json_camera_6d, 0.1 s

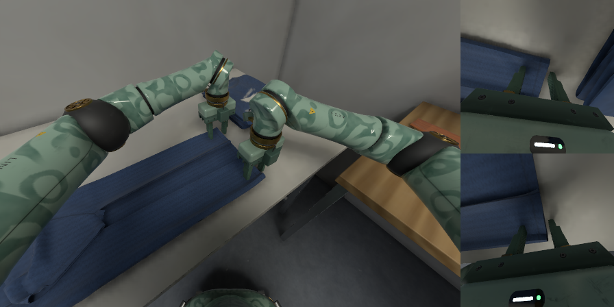R 70 51 447, -6 68 73, 82 -39 43, 45. L -46 -75 554, -6 67 74, 82 -39 42, 45. Base. Head 0 50. Camera 1192, 0 -64 -77
{"right": {"position": [0.070, 0.051, 0.447], "rotation": [-0.575, -0.622, 0.531, 0.816, -0.388, 0.429], "gripper": 0.045}, "left": {"position": [-0.046, -0.075, 0.554], "rotation": [-0.568, -0.630, 0.529, 0.821, -0.390, 0.417], "gripper": 0.045}, "base": [0.000, 0.000, 0.000], "head": [-0.001, 0.872]}

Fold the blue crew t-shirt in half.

{"right": {"position": [0.070, 0.053, 0.449], "rotation": [-0.575, -0.623, 0.531, 0.816, -0.389, 0.428], "gripper": 0.045}, "left": {"position": [-0.046, -0.072, 0.556], "rotation": [-0.568, -0.630, 0.530, 0.821, -0.390, 0.417], "gripper": 0.045}, "base": [0.000, 0.000, 0.000], "head": [-0.001, 0.872]}
